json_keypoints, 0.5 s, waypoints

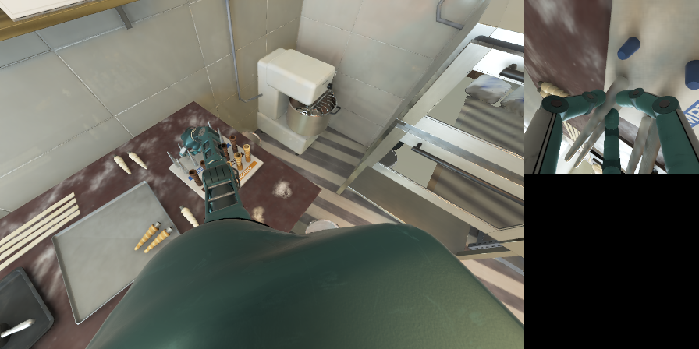R 729 46 844, 25 51 -82, -96 -1 -29, 16, tips 0 -17 152, 13 7 150, -15 9 153. Base. Camera 89 -32 1534, 44 -24 -86, -48 -88 0
{"arm": {"points": [700.0, -15.7, 943.1, 746.8, 45.9, 849.6, 712.0, 45.5, 839.0], "thumb": [0.0, -17.2, 152.0], "index": [12.8, 7.4, 150.1], "middle": [-15.1, 8.7, 152.6]}, "base": [0.0, 0.0, 0.000]}

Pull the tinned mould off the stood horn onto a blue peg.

{"arm": {"points": [699.9, -15.6, 942.9, 749.4, 46.0, 850.1, 709.3, 45.5, 837.9], "thumb": [0.0, -20.3, 152.0], "index": [15.4, 8.9, 150.1], "middle": [-17.9, 10.2, 152.8]}, "base": [0.0, 0.0, 0.001]}
